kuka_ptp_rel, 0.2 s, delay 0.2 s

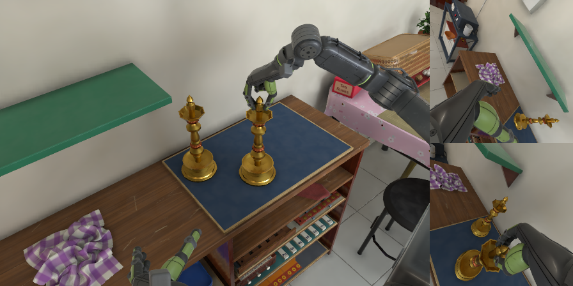R joints 86 39 -54 91 69 -90 27, 564 -179 291, -1 1 -100, 95 31 -1, 17, tips 15 32 123, 24 63 125, 5 64 124, -10 42 57, -22 41 51. L joints -11 67 46 140 -106 70 -55, 407 303 332, 61 -76 -24, -64 -65 41, 96, tips 15 12 123, 21 -106 124, 4 -106 125, -13 -107 122, -28 -104 102. Torso joints 377. Base. Camera 110 454 841, 54 -52 -66, -74 -68 -6

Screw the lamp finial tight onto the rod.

R: PTP_REL {A1 6.58, A2 -4.29, A3 -9.60, A4 -3.48, A5 -1.29, A6 -8.22, A7 21.87}
R: GRIP(1.7)
L: PTP_REL {A1 0.17, A2 0.23, A3 0.10, A4 -0.10, A5 0.24, A6 0.10, A7 0.09}
SET_torso({t1 -1.5})
